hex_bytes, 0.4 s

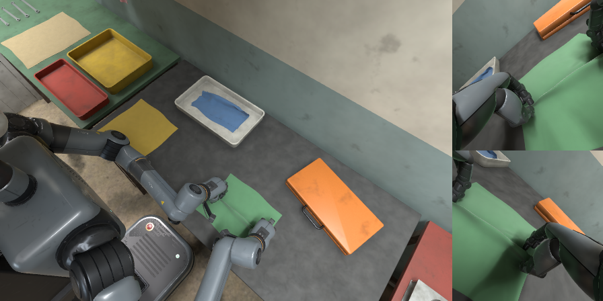R 116 960 184, 0 100 0, 67 0 74, 34, tips 17 29 123, 26 69 125, 6 88 124, -13 40 67. L -28 962 325, 1 100 1, -66 1 -75, 6, tips 18 -37 120, 24 -52 123, 6 -67 122, -13 -40 59. Base. Camera 977, 0 88 48, 100 0 0

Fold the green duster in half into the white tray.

8017FA7FF800800800B17800816802800800800800800800800800800800800800800800800FFF7FC7C97F27FE8387F580083A7FD7FE7F37F4800800800
